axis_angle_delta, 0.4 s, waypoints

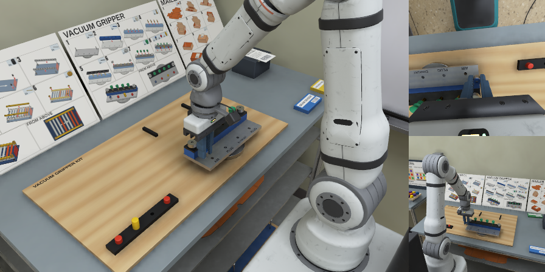R 417 -16 86, 0 0 -100, 1 100 0, 14. Base. Camera -35 549 680, 50 -62 -60, -78 -63 1

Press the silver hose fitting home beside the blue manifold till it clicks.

position: 0.1 -3.1 -1.5; rotation: -0.56 0.63 0.53 0.1; gripper: 0.0
base: 0.0 0.0 0.0
